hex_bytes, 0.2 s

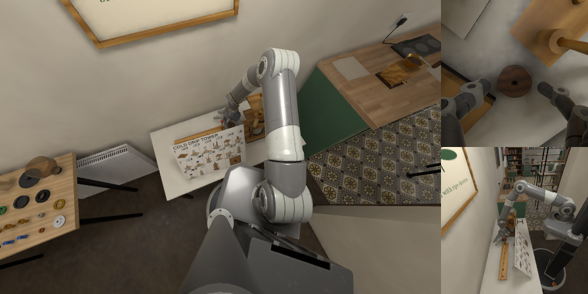R 80 953 557, 1 100 0, -84 0 54, 71, tips 0 -48 176, 30 125 157, 0 46 178, -30 123 159. Base. Head 17 69. Camera 996, 0 93 36, 100 0 0

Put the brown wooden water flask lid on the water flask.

7FE80188180080080087F800800800800800800800800800800800800800800800800800
